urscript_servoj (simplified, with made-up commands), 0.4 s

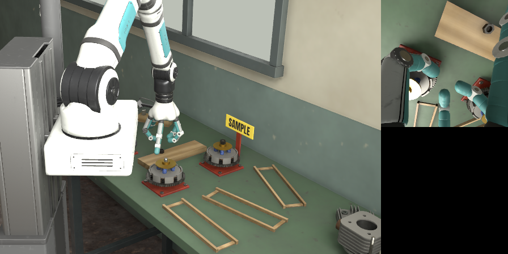R joints -69 43 107 0 30 63, 244 472 119, 0 -1 -100, 99 11 0, 33, tips 0 -25 132, 110 -35 132, 14 20 133, -15 20 133, -109 -35 133. Torso joints 785. Base. Camera 229 -1237 904, 6 92 -39, 100 -5 4
servoj([-1.2003, 0.7522, 1.8682, -0.0068, 0.5231, 1.0935])
rq_move(201)
set_thumb([0.000, -0.025, 0.132])
set_index([0.110, -0.035, 0.132])
set_middle([0.014, 0.020, 0.133])
set_ring([-0.015, 0.020, 0.133])
set_little([-0.109, -0.035, 0.133])
set_torso([0.785])
set_base([0.000, 0.000, 0.0000])

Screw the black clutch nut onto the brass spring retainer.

servoj([-1.2636, 0.9480, 1.5433, 0.0002, 0.6455, 0.8878])
set_thumb([0.000, -0.025, 0.133])
set_index([0.112, -0.037, 0.129])
set_middle([0.015, 0.020, 0.133])
set_ring([-0.014, 0.020, 0.133])
set_little([-0.111, -0.036, 0.130])
